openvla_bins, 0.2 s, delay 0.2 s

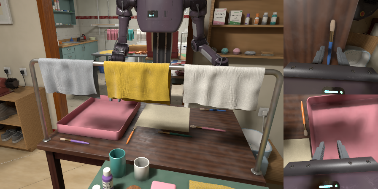R -141 24 1018, -8 100 2, -97 -8 22, 34. L 434 69 1174, 0 94 35, 17 -34 92, 34. Base. Camera 510, 0 -94 -35

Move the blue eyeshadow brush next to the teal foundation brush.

128 128 128 128 128 128 80 128 131 129 128 128 128 70 128 128 128
